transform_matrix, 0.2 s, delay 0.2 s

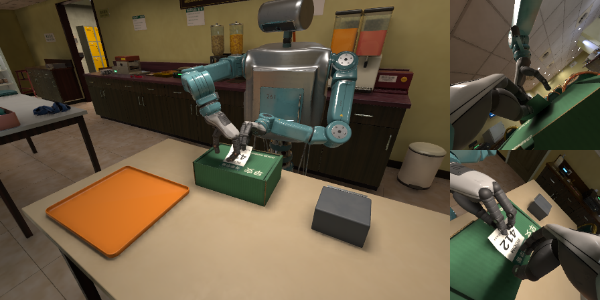R 608 -97 132, -4 -20 -98, 19 96 -20, 36, tips 15 22 124, 21 72 125, 4 72 125. L 539 -60 126, 84 -6 -55, -55 2 -84, 0, tips 15 -42 124, 21 -52 126, 4 -54 125. Base. Camera 1181 153 458, -82 -35 -45, -38 92 -3
right matrix: -0.982 0.186 -0.041 0.608 0.190 0.962 -0.196 -0.097 0.003 -0.200 -0.980 0.132; gripper: 0.036; thumb: 0.015 0.022 0.124; index: 0.021 0.072 0.125; middle: 0.004 0.072 0.125
left matrix: -0.065 -0.545 0.836 0.539 -0.998 0.021 -0.065 -0.060 0.018 -0.838 -0.545 0.126; gripper: 0.000; thumb: 0.015 -0.042 0.124; index: 0.021 -0.052 0.126; middle: 0.004 -0.054 0.125
base: 0.000 0.000 0.000

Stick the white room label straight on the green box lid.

right matrix: -0.982 0.186 -0.039 0.609 0.190 0.962 -0.195 -0.095 0.001 -0.199 -0.980 0.129; gripper: 0.035
left matrix: -0.065 -0.545 0.836 0.539 -0.998 0.021 -0.064 -0.059 0.018 -0.838 -0.545 0.126; thumb: 0.017 -0.052 0.120; index: 0.019 -0.040 0.122; middle: 0.004 -0.050 0.123
